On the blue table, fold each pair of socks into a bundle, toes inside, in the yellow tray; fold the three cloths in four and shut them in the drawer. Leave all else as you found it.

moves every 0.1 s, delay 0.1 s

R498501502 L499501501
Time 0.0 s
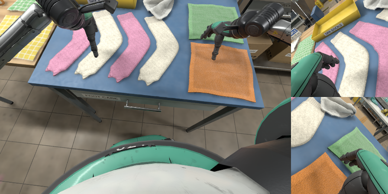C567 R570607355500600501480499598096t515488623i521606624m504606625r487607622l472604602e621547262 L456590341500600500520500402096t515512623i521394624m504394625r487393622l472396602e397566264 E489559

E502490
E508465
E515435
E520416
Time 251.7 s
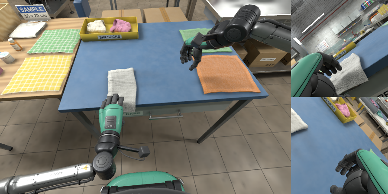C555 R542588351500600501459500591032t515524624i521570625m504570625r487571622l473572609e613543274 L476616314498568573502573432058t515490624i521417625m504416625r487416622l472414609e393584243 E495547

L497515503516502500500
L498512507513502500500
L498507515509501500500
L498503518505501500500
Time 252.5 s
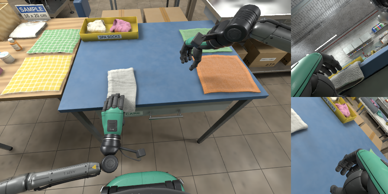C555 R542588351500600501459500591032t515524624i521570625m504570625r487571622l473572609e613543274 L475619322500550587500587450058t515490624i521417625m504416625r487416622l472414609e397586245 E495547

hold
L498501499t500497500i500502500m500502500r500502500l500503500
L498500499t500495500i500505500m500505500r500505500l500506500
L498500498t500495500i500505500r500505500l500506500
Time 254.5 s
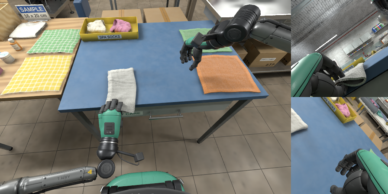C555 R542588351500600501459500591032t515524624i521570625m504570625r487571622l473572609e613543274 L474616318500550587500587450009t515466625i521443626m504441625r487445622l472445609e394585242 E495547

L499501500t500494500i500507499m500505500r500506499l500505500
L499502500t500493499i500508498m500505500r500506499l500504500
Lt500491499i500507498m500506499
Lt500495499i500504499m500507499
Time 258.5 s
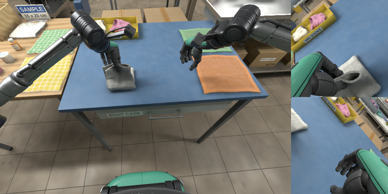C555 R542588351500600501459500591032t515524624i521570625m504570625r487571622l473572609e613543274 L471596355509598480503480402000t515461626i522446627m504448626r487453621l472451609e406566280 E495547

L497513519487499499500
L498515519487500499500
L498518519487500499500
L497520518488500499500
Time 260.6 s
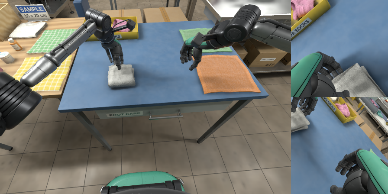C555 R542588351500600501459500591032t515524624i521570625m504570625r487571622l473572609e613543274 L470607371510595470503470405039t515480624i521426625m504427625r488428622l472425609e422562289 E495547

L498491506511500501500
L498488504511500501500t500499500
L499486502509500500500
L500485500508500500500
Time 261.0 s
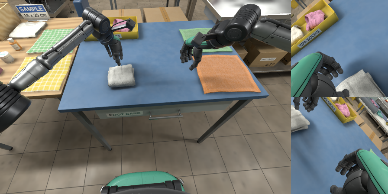C555 R542587351500600501459500591032t515524624i521570625m504570625r487571622l473572609e613543274 L469600373509599487504487401036t515479624i521428625m504427625r488427622l473425609e416562287 E495547

L499484498508500500500
L499485496507500501500
L499486494505500501500
L500487493504500500500
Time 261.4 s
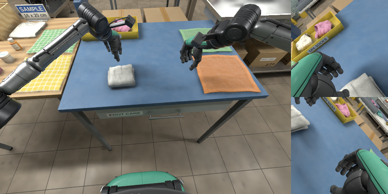C555 R542587351500600501459500591032t515524624i521570625m504570625r487571622l473572609e613543274 L469593371508600497504497400036t515479624i521428625m504427625r488427622l473425609e412562284 E495547

L500490493503500500500
L499492494502500500500
L499495495
L499497497501501500500
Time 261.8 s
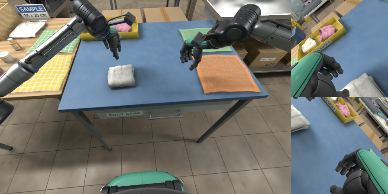C555 R542587351500600501459500591032t515524624i521570625m504570625r487571622l473572609e613543274 L470589369508600500504500400036t515479624i521428625m504427625r488427622l473425609e409562283 E495547

L499500499
hold
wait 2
B500496500
B501489500
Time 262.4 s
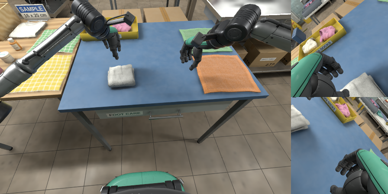C555 R542587351500600501459500591032t515524624i521570625m504570625r487571622l473572609e613543274 L470589368507600501503501400036t515479624i521428625m504427625r488427622l473425609e409562283 E495547

B501481500
B502473499
B502465499
B502459499
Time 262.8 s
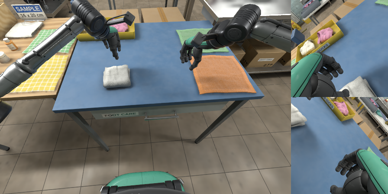C555 R542587351500600501459500591032t515524624i521570625m504570625r487571622l473572609e613543274 L470589368508600501503501400036t515479624i521428625m504427625r488427622l473425609e409562283 E495547

B502454500
B503449499
B503444499
B503441499
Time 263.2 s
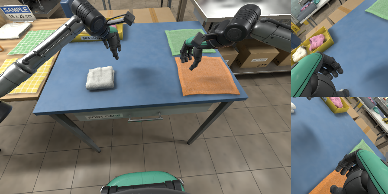C555 R542587351500600501459500591032t515524624i521570625m504570625r487571622l473572609e613543274 L470589368508600501503501400036t515479624i521428625m504427625r488427622l473425609e409562283 E495547

B503439499
B504438499
B504438499
B504441500
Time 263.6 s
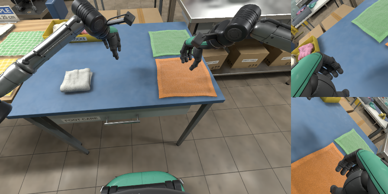C555 R544587351500600500459500591032t515524624i521570625m504570625r487571622l473572609e620542271 L472589367508600500503500400036t515479624i521428625m504427625r488427622l473425609e415562282 E495547

B503442499
B502444499
B502447499
B503453499
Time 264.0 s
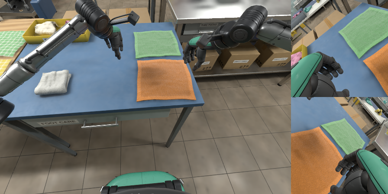C555 R545587350500600501459499591032t515524624i521570625m504570625r487571622l473572609e620542270 L473588367507600501503501400036t515479624i521428625m504427625r488427622l473425609e415562283 E495547

B503460499
B502466499
B501473500
B501480500
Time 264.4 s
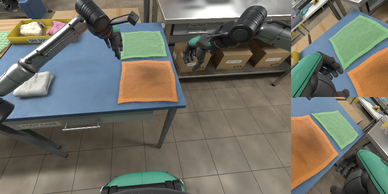C556 R545587350500600500459500591032t515524624i521570625m504570625r487571622l473572609e619542269 L473589367507600500503500400036t515479624i521428625m504427625r488427622l473425609e414561281 E495547

B501488500
hold
hold
hold
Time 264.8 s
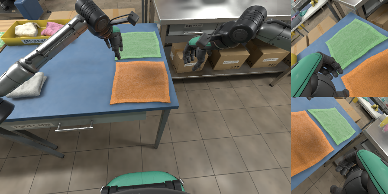C556 R545587350500600500459500591032t515524624i521570625m504570625r487571622l473572609e618542269 L473589367507600500503500400036t515479624i521428625m504427625r488427622l473425609e413561281 E495547

L500499499
hold
hold
hold
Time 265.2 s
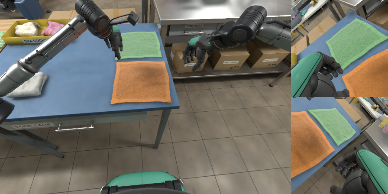C555 R545587350500600500459500591032t515524624i521570625m504570625r487571622l473572609e618542270 L473589367507600501503500400036t515479624i521428625m504427625r488427622l473425609e413562282 E495547

hold
R495501498t500498500i500502500m500502500r500502500l500502500 L499502495500501501500t500502500i500498500m500498500r500498500l500498500
R490503497500501500500t500493500i500507500m500507500r500507500l500507500 L499505490500503502500t500508500i500492500m500492500r500492500l500493500
R484507496t500487500i500512500m500512500r500512500l500511500 L499508485500505502500t500511500i500489500m500489500r500489500l501493500
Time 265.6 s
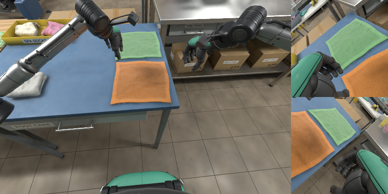C555 R544588350500600500459500591034t515523624i521571625m504571625r487572622l473574609e617542271 L473590365506600500502500400039t515480624i521426625m504426625r488426622l473424609e412562281 E495547

R480509495500502500500i500511500m500511500r500511500 L498511481500506503500i500492500m500492500l501494500
R476512494500502500500m500506500 L498515478500506503500l500495500
R475515494500502500500l500503500 L498516477500507503500
R475518495 L499518476499507503500
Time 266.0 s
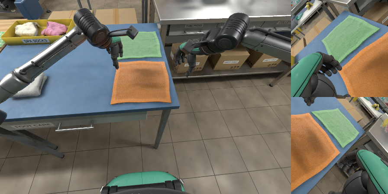C555 R535592348500600500461500592057t515511624i521583625m504583625r487584622l473584609e613546275 L472595357502600501494501400058t515490624i521417625m504417625r488416622l473415609e407565275 E495547

R477519495 L500519477499506502500
R479521496 L500520479500506500500
R480522497 L499520481500505500500
R483522497 L499518484500504500500
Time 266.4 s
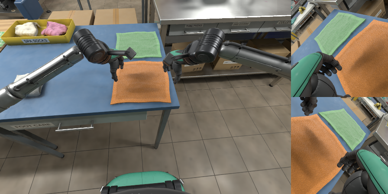C555 R524602346500600500462500592058t515510624i521584625m504583625r487584622l473586609e608551280 L472604347500600500483500401058t515490624i521417625m504417625r488416622l473414609e402568269 E495547

R488518498501500500500 L500515488500503500500
R492514498e495504503 L501510492500502500500
R495509499 L501507495500501500500
R498504500 L500503497
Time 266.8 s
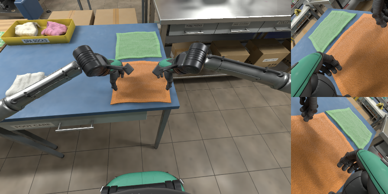C555 R520608345500600501462500592058t515510624i521584625m504583625r487584622l473586609e605554281 L472609343500600500480500402058t515490624i521417625m504417625r488416622l473414609e400570266 E495547

hold
hold
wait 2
R500499499
R501498498 L501498500
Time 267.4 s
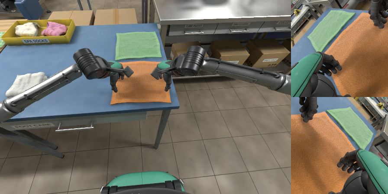C555 R520609345500600501462499592058t515510624i521584625m504583625r487584622l473586609e605554281 L472610343500600500480501402058t515490624i521417625m504417625r488416622l473414609e400570266 E495547

L501497499
L501498499
R500499500
hold
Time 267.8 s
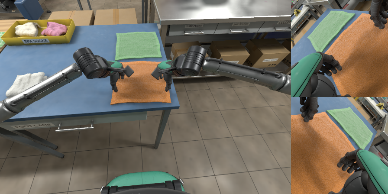C555 R520609345500600501462499592058t515510624i521584625m504583625r487584622l473586609e605554281 L472609343500600501480501402058t515490624i521417625m504417625r488416622l473414609e400570266 E495547

hold
R500501500 L500501500
R500503500 L500503500
R500505499 L500505500
R500506499 L500506500
R500506500 L500506499
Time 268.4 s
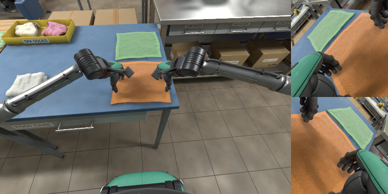C555 R520610345500600501462499592058t515510624i521584625m504583625r487584622l473586609e605555281 L472611343500600501480501402058t515490624i521417625m504417625r488416622l473414609e400571266 E495547

R500506500 L500506499
L500504500
hold
R500500500
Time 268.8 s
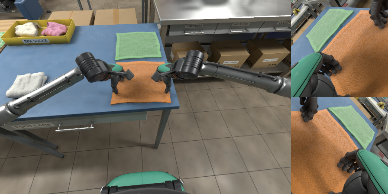C555 R520612345500600501462499592058t515510624i521584625m504583625r487584622l473586609e605556281 L472613343500600500480500402058t515490624i521417625m504417625r488416622l473414609e400571265 E495547

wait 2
L500501500
R500501500 L500502500
L500502499
hold
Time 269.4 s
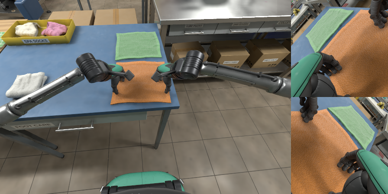C555 R520612345500600501462499592058t515510624i521584625m504583625r487584622l473586609e605556281 L472613343500600501480501402058t515490624i521417625m504417625r488416622l473414609e400571265 E495547

Rm500501500
Rt500500501
hold
R500501500 L500501500
R500502500 L500503500
Rt501499500 Lt500500501e498498501
Lm500500501
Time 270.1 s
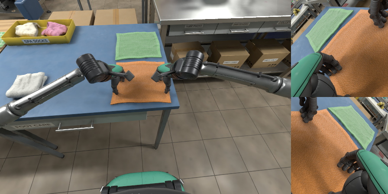C555 R520612345500600501462499592058t515510625i521584625m504583625r487584622l473586609e605556281 L472614343500600501480501402058t515490624i521417625m504417625r488416622l473414609e400571265 E495547

hold
Rt501499499i500499500
hold
R500502498 L499503499
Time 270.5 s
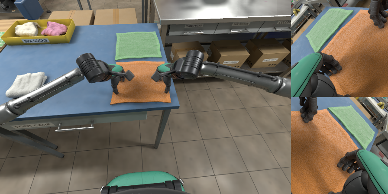C555 R520612345500600501462499592059t515510624i521583625m504583625r487584622l473586609e605556281 L472613343500600501480501402058t515490625i521417625m504417626r488416622l473414609e400571266 E495547

R499502497 L499503497
R498502494 L498503493
R497501491500499500500 L497503490500499500500t500501499
R497501490i501500501 L496503487t500502499
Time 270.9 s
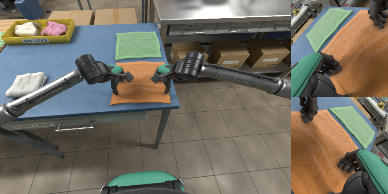C555 R519612342500600501461499592059t515510624i521583625m504584625r487584622l473586609e605556280 L471613340500600501481501402056t515488624i521417625m504416626r488416622l473414609e399571264 E495547

R496502489500499500500 L496503486500499500500m501500499
R496502488499498500500t500500501 L495503486500499500500t500503500
R496502487 L495503485499498500500
R496502488499499500500 L496502485
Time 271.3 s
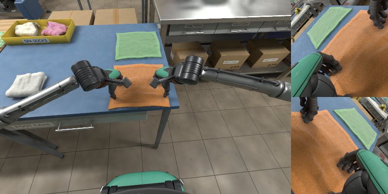C555 R518612337500600501459499591058t515511625i522584626m504584625r487584622l473586609e606556280 L470613334500600501483501401058t515489624i521416625m505416625r488416622l473414609e396571260 E495547

R496502488500499500500i500499499 L495502486500499500500t500503500m499501500
R497502488500499500500t501503500i499501499m500499500r500496500l500496500 L496503487500499500500
R498502490500499500500t501509499i499498500m500497500 L496502488m499501501
R498502492499499500500t501510499i500497500m500496500r500496500l500496500 L497502490500499500500
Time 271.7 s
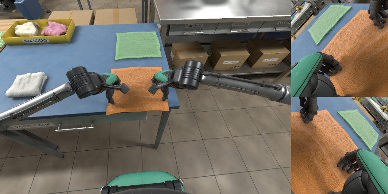C555 R517612334500600501458499591054t514514624i521584625m504583625r487581622l473582609e607557279 L469613329500600501484501401059t515490624i521416625m504417625r488416622l473414609e393570257 E495547

R498502495t501506499r500496500l500497500 L498503493t500502501
R498502497i500497500m500497500r500495500l500496500 Li500501501
Rm500497500r500495500l500496500 L499503498
Rt500499501m500497500l500497500
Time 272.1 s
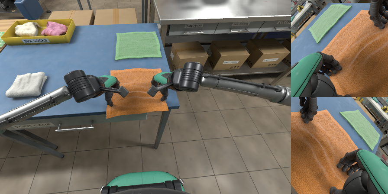C555 R516612332500600501458499591045t515520623i521580626m504579625r487575622l473577609e606557279 L468613328501600501485501401058t515490625i521417626m504417626r488416622l473414609e392570256 E495547

R500501499l500498500
Rr500499500 Lt500501500i500499500r500502500l500502500
Ri500499500m500498500r500498500l500498500 Lt500495499i500501499m500502499r500505500l500505500
Lt501491499i500504499m500503499
R501502498i500499500 Lt501490499i500505499m500504499r500504500l500504500
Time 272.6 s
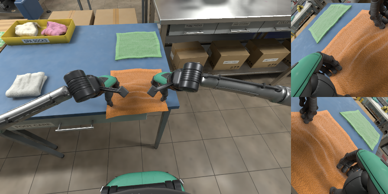C555 R516612332500600501458499591043t515520624i521579626m504577625r487573622l472575609e607557279 L468613328501600501485501401056t515488624i521417626m504418625r488419622l473418609e392570256 E495547

R501502496i500499500l500499500 L499503499t501493500m500504500r500504500l500504500
R501502494r500499500 Li500503500m500504500r500505500l500504500
R501502494 L499502499t500499500r500505500l500504500
R501502496m500499500 Lm500503500l500503500
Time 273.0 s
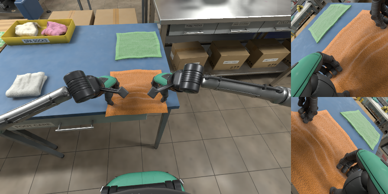C555 R516612330499600501458499591043t515520624i521579626m504577625r487572622l472574609e607557278 L468613327501600501484501401045t515482624i521422625m504422625r488425622l473423609e392570256 E495547

Lr500503500l500503500
hold
Lt500501500
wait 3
R501501499 Lt500501501
R501497499501500500500 L500497499
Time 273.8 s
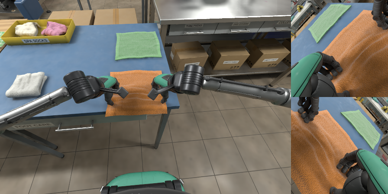C555 R516612329499600501457499591043t515520624i521579626m504577625r487572622l472574609e607557278 L468613327501600501484501401043t515482624i521422625m504424625r488428622l473426609e392570256 E495547

R501492499502501501500e503494499 L500492498501499500500
R502486497504502502500i500499500m500499500 L500486495505499499500r500501500l500501500
R502484494507502503500t500496500m500502500r500507500l500506500 L501483491508500499500t500503500i500499500m500497501r500492500l500493500
R501487487511503504500t500491500i500505500m500508500r500512500l500512500 L502486484511500499500t500507500i500494501m500492501r500488500l500490500
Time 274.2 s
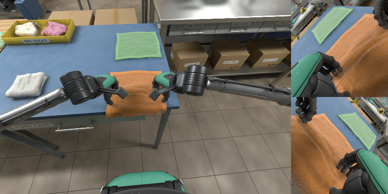C555 R517608328497600507459492591044t515519624i521578626m504576625r487573622l472575609e610555276 L468609325501600507485508401045t515483625i521422625m504424625r488427622l472425610e390569253 E495547

R501491481513503505500 L504490478514499498500i500494500r500489500
R501495479514503506500 L504494476515499497500i500496500l500494500
R502498479514503506500m500501500 L503497477515499497500e490500478
R502501480514503506500 L502501479515499498500e492500479
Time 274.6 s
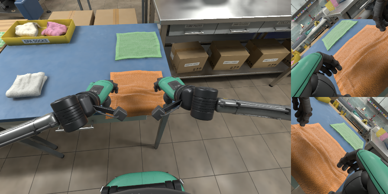C555 R517604320489595530466468589058t515511624i521583626m504583625r487583622l472586609e615557268 L470605316504595531488532406058t515489625i521417625m504417626r488416622l472414610e386569244 E495547

R502504482514503505500 L501504481515498498500
R503507482514502505500 L501507482515498498500
R503510482514502505500 L500510482515499498500
R503512484515503505500 L500511484515499498500
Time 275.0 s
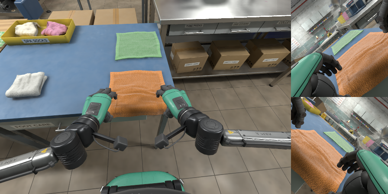C555 R518607314484587547471451582058t515510624i521583626m504583625r487584622l472586609e617561260 L470608309506587549490550414058t515489625i521417625m504417626r488416622l472414610e384570235 E495547

R503513488515503505500 L500512487515499499500
R503513492515502504500 L500513491516499499500
R502512495515502504500e494513496 L499513495516498498500
R501513498515502504500 L499513498515498498500
